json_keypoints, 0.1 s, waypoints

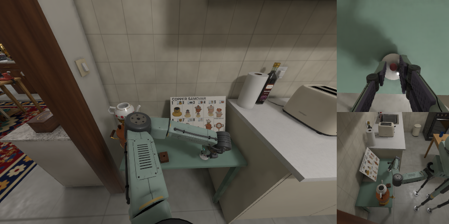R 693 -167 42, 39 7 -92, 17 -98 0, 24. Base. Camera 244 10 648, 82 9 -57, 11 -99 0
{"arm": {"points": [646.0, -174.9, 151.8, 689.1, -145.2, 41.5, 696.9, -188.9, 41.7]}, "base": [0.0, 0.0, 0.000]}

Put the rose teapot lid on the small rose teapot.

{"arm": {"points": [645.5, -176.3, 148.7, 691.8, -157.6, 39.2, 695.4, -177.3, 39.2]}, "base": [0.2, 0.1, 0.000]}
